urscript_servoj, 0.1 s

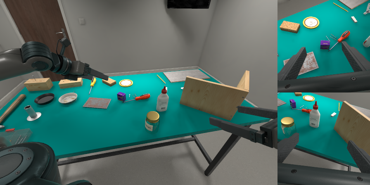R joints 52 29 -27 138 -116 87 19, 544 -42 221, 49 71 -50, 83 -55 3, 128. L joints 77 112 -60 138 77 -55 -127, 453 524 237, 77 3 -63, 19 -96 19, 93. Torso joints 664. Camera 126 51 526, 67 46 -58, 56 -83 0
servoj([0.9015, 0.5118, -0.4647, 2.4015, -2.0223, 1.5178, 0.3378]) # right
rq_move(0) # right
servoj([1.3478, 1.9474, -1.0514, 2.4106, 1.3514, -0.9684, -2.2236]) # left
rq_move(70) # left
set_torso([0.664])

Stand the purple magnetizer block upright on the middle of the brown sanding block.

servoj([0.9028, 0.5119, -0.4640, 2.4014, -2.0210, 1.5183, 0.3384]) # right
servoj([1.3108, 1.8775, -1.2282, 2.4050, 1.0467, -0.8558, -2.1251]) # left
